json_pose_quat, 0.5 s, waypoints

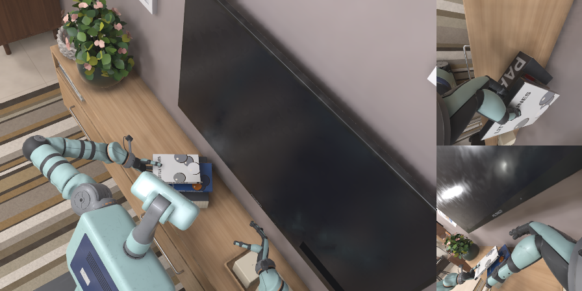R 504 -91 861, -29 95 -9, 95 28 -13, 81, tips 13 -10 103, 18 89 104, 3 90 105. L 459 373 690, 76 -64 12, -9 9 99, 9, tips 13 -24 104, 18 -46 105, 3 -46 105. Camera -53 -442 2176, 42 42 -80, 81 -58 12
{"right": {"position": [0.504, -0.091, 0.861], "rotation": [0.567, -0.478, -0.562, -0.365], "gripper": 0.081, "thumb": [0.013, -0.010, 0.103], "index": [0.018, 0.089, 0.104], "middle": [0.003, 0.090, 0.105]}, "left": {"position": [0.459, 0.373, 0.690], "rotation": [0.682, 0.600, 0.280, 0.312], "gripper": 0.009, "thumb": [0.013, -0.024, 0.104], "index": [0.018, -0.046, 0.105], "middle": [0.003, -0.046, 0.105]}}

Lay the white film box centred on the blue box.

{"right": {"rotation": [0.567, -0.478, -0.562, -0.366]}, "left": {"position": [0.460, 0.369, 0.690], "rotation": [0.683, 0.601, 0.277, 0.310], "gripper": 0.000, "thumb": [0.015, -0.045, 0.096], "index": [0.016, -0.033, 0.099], "middle": [0.004, -0.040, 0.102]}}
